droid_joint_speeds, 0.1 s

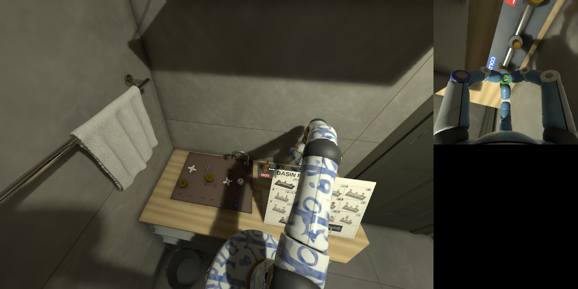R joints 14 61 -9 53 9 67 -13, 647 -192 146, -1 1 -100, 99 -16 -2, 16, tips 0 -16 132, 13 7 132, -14 8 132. Torso joints 528. Base. Camera 20 165 834, 70 13 -71, 18 -98 0

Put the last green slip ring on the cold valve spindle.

[0.25, 0.40, 0.01, -0.80, 0.00, 0.40, -0.13, 0.99, 0.000, 0.000, 0.000, 0.000, 0.000, 0.000, 0.000, 0.000, 0.000, 0.000, 0.000, 0.000, 0.00]
